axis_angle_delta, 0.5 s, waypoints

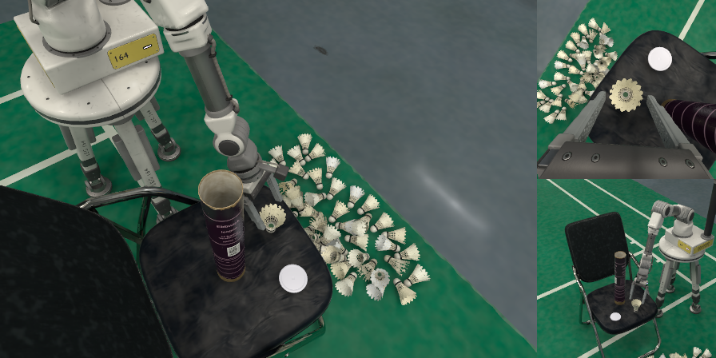R 555 166 508, 36 16 -92, 42 -91 0, 76. Camera 844 -98 1280, -40 35 -85, 60 80 5

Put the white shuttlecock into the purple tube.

position: 0.7 0.3 -1.8; rotation: 0.14 -0.95 -0.28 0.1
